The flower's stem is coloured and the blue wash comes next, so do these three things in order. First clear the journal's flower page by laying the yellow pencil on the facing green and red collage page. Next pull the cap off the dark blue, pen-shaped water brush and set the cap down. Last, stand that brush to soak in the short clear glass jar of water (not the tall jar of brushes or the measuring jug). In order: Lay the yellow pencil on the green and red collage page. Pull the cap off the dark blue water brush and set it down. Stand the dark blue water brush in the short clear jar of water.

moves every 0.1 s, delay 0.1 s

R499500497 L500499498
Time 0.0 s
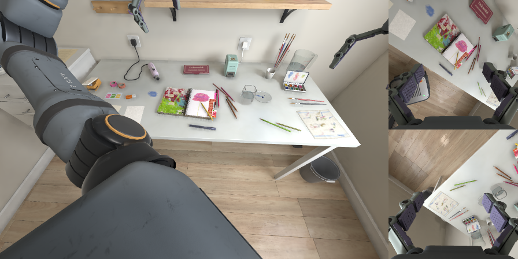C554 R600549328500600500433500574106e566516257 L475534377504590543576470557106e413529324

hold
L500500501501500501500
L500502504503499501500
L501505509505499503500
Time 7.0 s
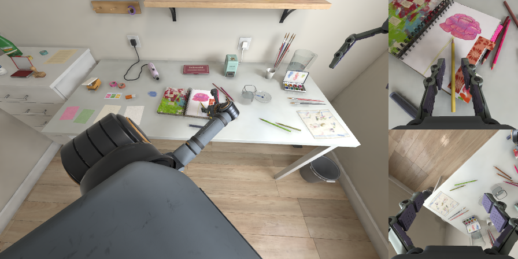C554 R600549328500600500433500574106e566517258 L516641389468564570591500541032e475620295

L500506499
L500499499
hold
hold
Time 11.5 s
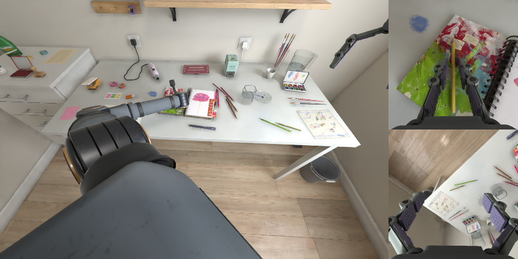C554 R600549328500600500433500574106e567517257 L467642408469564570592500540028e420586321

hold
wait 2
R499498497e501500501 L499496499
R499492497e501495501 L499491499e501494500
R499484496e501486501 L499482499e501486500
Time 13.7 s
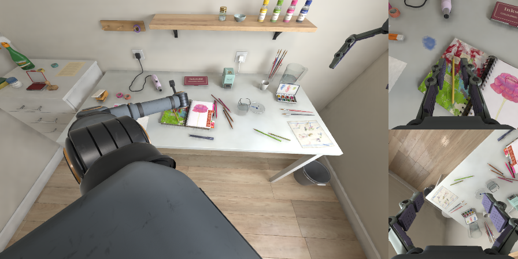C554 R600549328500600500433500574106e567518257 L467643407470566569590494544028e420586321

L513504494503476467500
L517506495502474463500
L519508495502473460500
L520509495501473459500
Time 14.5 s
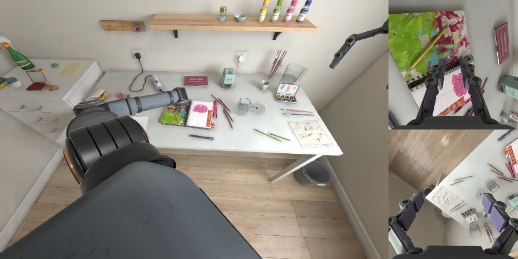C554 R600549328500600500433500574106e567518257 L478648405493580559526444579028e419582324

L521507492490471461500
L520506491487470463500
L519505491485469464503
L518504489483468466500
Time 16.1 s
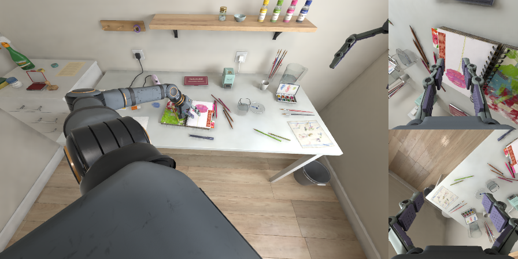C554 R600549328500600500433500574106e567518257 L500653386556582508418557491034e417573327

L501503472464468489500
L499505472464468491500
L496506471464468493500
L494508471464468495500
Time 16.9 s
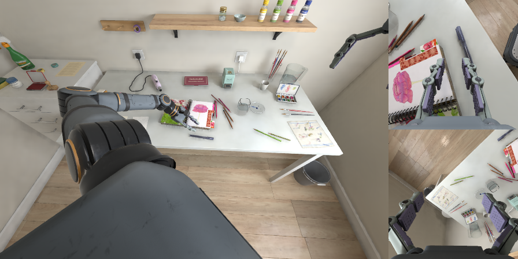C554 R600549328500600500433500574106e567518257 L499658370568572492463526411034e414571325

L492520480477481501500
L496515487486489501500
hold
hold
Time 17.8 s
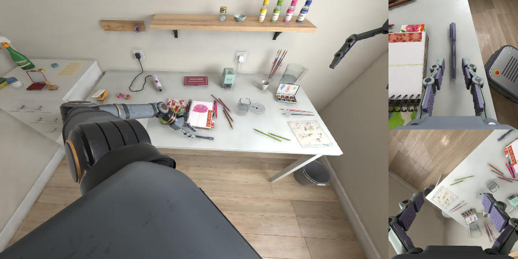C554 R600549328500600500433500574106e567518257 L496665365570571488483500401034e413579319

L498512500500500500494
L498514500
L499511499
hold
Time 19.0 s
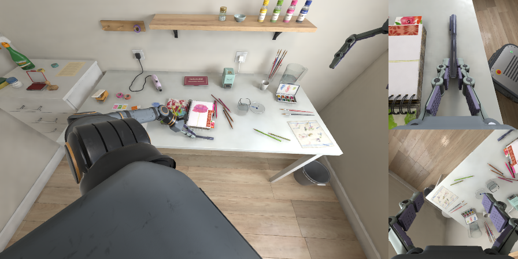C554 R600549328500600500433500574106e567518258 L496670365570571489484500401012e415586316

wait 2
R498508499502503506490 L497491500501500499500
R496517502504507512479 L496483502501501498500
R494528505505511520500 L499472502502502497500
R492535508506514525470e525539504 L506467499503504496500
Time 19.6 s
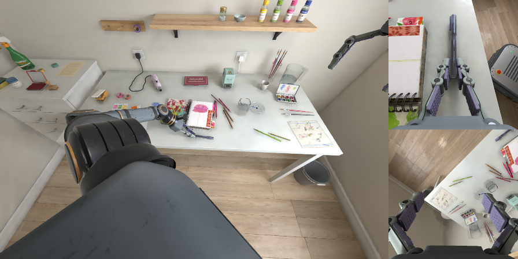C554 R600552329492600502436494577102e570520257 L495668365570570489483501401012e414581318

R491540510506517529500e526545503 L519470495505506495500
R491543511505519531479e524546499 L531477492507509494500
R490545511504521532500e522544499 L538487493508510494500
R489546510502522533484e519549496 L541495495509510494500
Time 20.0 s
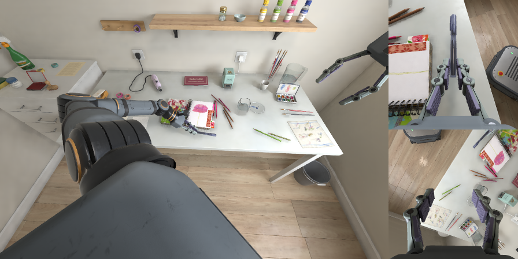C554 R597565333463592512457472586065e577534258 L501659365573567488477508403012e414577321

R488550509500523532500 L546500498510509495500
R489553508498524531484 L552501498510509496500
R489559508496526528500 L560499498511511496500
R488562508493528526491 L564496497511514496500
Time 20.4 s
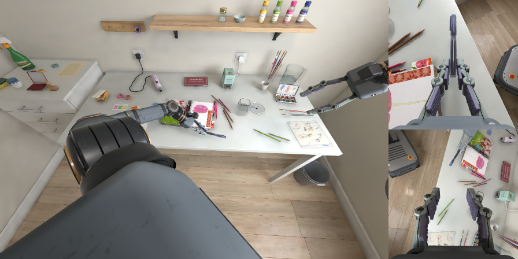C554 R594583337438575524492463593044e582554256 L517660364575564486467519408012e424597315

R486564508491529523500 L567493496512515495500
R485564508490530520500 L568492496511514495500
R485563508489530518500 L567494496511513496500
R485561508490529517500 L565497496510511497500
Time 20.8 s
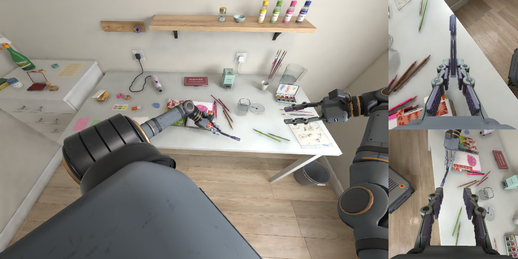C554 R590601340431563537526474593040e580572254 L535659364576562482455531416012e439608313

R488553506491526516500 L558502495509510498500
R490543503494521514500 L547505495507508498500
R493527501496514509500 L530504496505505498500
R496514499498507505500
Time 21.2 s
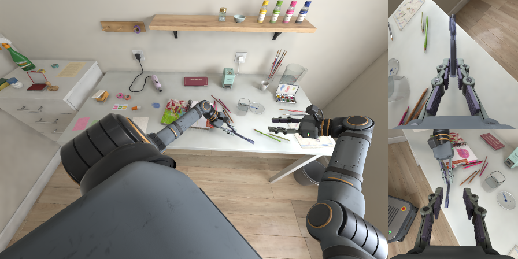C554 R585621343434554552558492581040e572590248 L556660363576562479446541426012e462614312

Re500505499
L500499498
hold
hold
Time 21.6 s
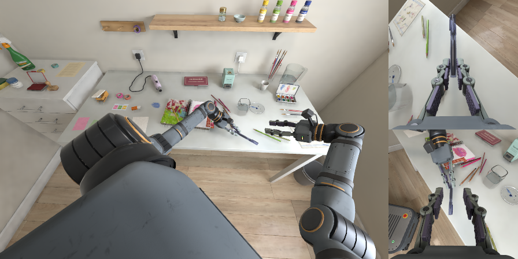C554 R585622343435553554561495579040e572591248 L558660362576561479446543428012e463614312

L500499499
hold
R499498498
R499497497
hold
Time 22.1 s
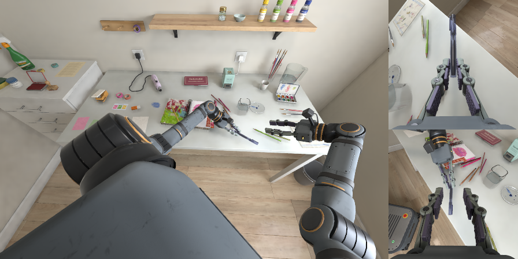C554 R585622343435553554561495579040e572591248 L558660362576561479446543428012e463614312

R499498497
hold
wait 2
R499500498 L500498499
R499502498e501502501 Le502503502
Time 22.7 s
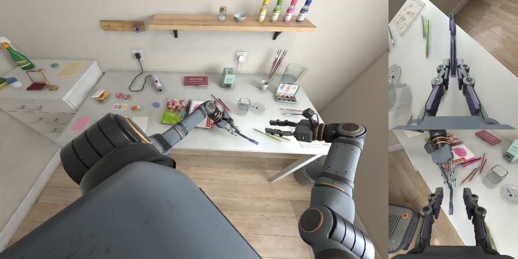C554 R585622343435553554561495579040e572591248 L558660362576561479446543428012e463614312

R499506498e501506501 Le501506502
R500510498e502510501 Le499511503
R500514498e502514501 Le498514503
R500518498e502517501 L499498499e497517504
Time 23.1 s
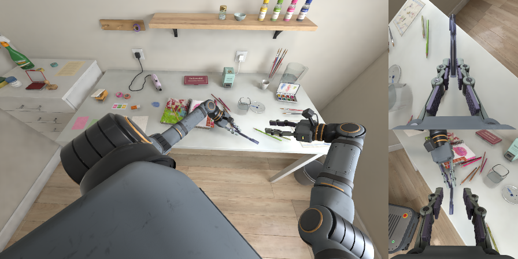C554 R585622343435553554561495579040e572592248 L558657362576561479446543428012e462615312

R499521498e502520501 Le497519505
R499523498e501523501 Le497521505
R499525498e502524501 L500498498e497523506
R500526498e502525501 Le497523507
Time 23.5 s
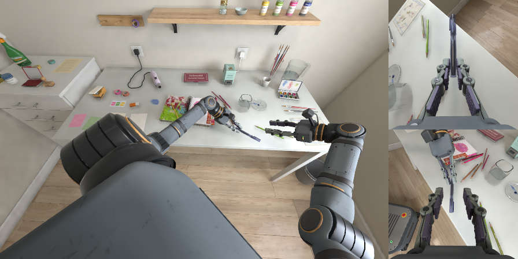C554 R585622343435553554561495579040e571593248 L558650362576561479446543428012e460614314

R500527499e502525501 Le498523507
R500526499e502526501 Le498523507
R500525498e501526501 Le499523508
R499524498e501525501 L500499499e500521508
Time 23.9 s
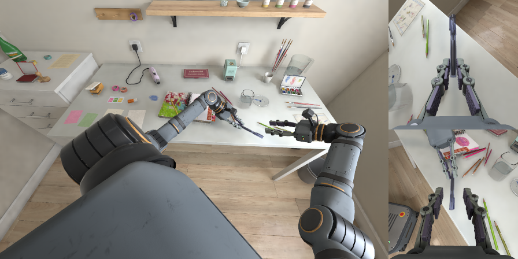C554 R585622343435553554561495579040e572591248 L558642362576561479446543428012e459612315

R499522498e501522501 Le500519507
R499519498e501518501 Le501516506
R500515498e502514501 Le501513505
R500511498e502510501
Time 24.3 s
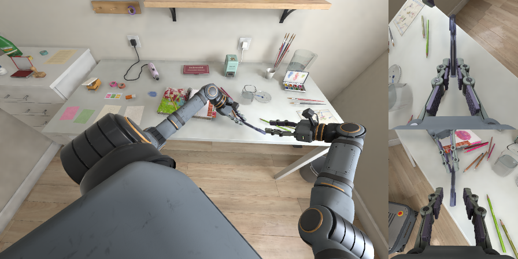C554 R585622343435553554561495579040e572591248 L558634362576561479446543428012e458611317

R500507498e502506501 L500500498
hold
hold
hold
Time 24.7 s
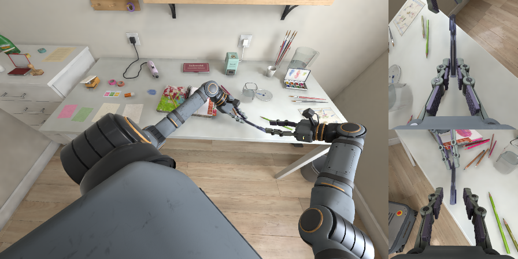C554 R585621343435553554561495579040e572591248 L558631362576561479446543428012e457610318

R497507501
R496514502500500500495
R494518504
R495518503501500500490
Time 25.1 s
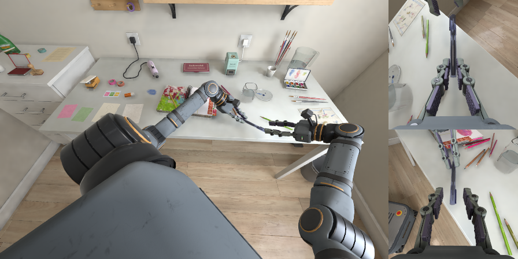C554 R584623343435553554561495579040e572591248 L558631362576561479446543428012e457610318

R495515503
R496512502
R498507501500501499500
R499503499
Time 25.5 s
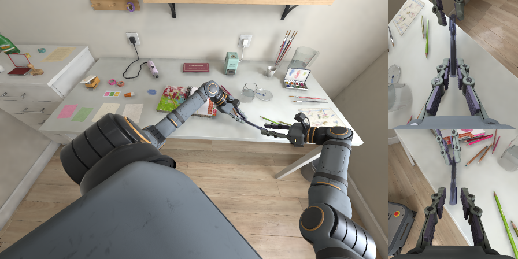C554 R583629345434553554561495579030e572590249 L558631362576561479446543428012e457610318

hold
R499499498500500500470
hold
hold
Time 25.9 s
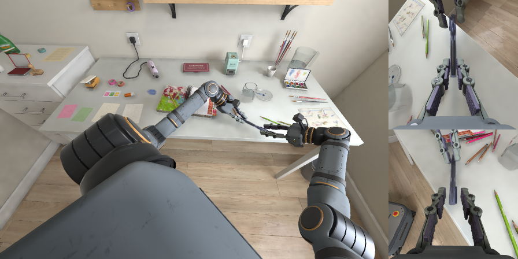C554 R583630345435553554561495579029e572590249 L558631362576561479446543428012e457610318

hold
hold
hold
hold
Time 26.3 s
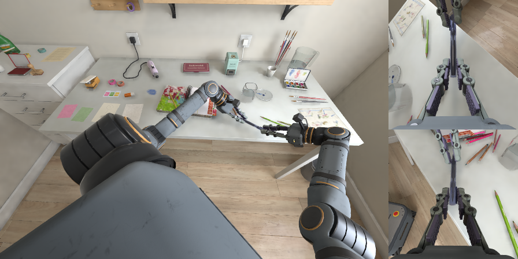C554 R583630345435553554561495579015e572590249 L558631362576561479446543428012e457610318

hold
R501498496500502500500 L498498501
R503498495500503500500 L496498502
R503499493501505500500 L495499503
R504500492501506500500 L494499503
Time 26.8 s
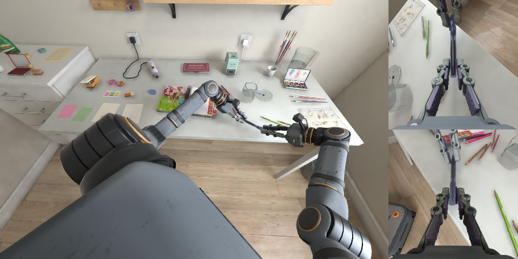C554 R582630345436553556563495577015e570592248 L558631362576561478445543428012e457610319

R505500492500507500500
R506499492500507499500 L494499503
R506499493500506499500
R506499493500505499500 L494500504
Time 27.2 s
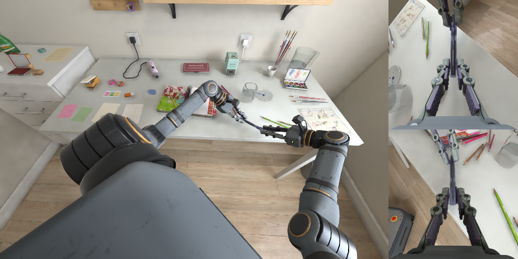C554 R582630344439552560568494574015e567597245 L558631362577560477445543428012e457610319

hold
hold
hold
hold
R509499495499499499500 L494499504
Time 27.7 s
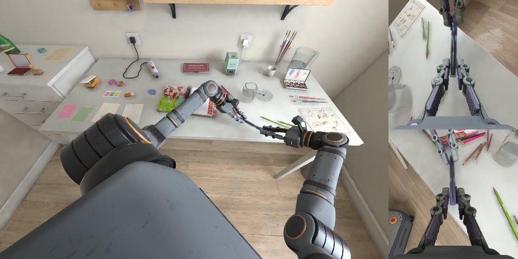C554 R582630344440551561569494573015e566598245 L558631362577560477445543428012e457610319

R510499496499495499500
R511499497499491498500
R511499497498488498500 L494500504
R511499497498489498500
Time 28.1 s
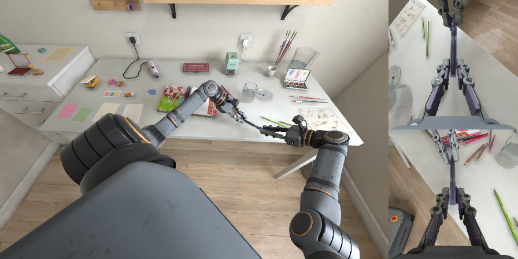C554 R582630345436551557564495577015e571591248 L558631363577560477446543428012e457610319

R510498495498491498500
R508497492498494498500e524450514
hold
hold
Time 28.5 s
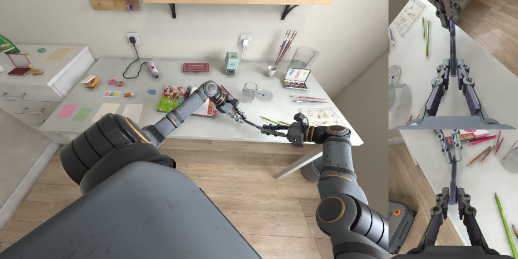C554 R583630346431552550556495582015e578576253 L558631363577560478446543427012e457610319

R506498490499498498500
hold
hold
R506498491
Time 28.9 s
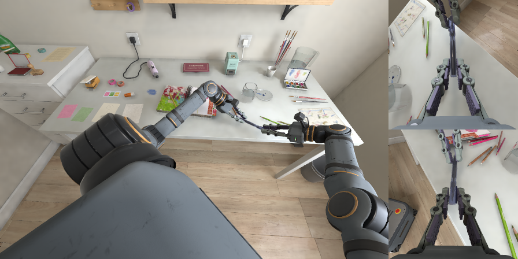C554 R583630346431552550556495583015e578575253 L558631362577560477446543428012e457610319

hold
hold
hold
R506499492499502498500e493529490 L493499505
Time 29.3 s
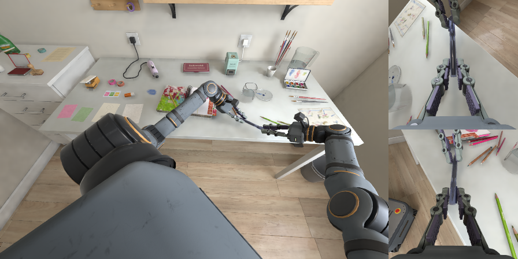C554 R583630346431552550556495583015e579574254 L558631362577560478446543428012e457610319

R506498489499506499500
R505499487500509499500
R505499485500512499500
R504499486500514499500 L492500505
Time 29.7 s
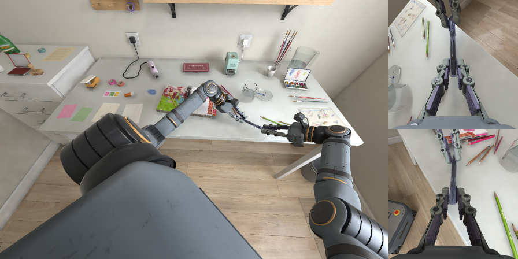C554 R583630345433552553559495580015e573587250 L558630362577560477446543428012e457609319

R504499487500516499500
R503499488500517499500
R505499489500515499500
R506499491500511499500
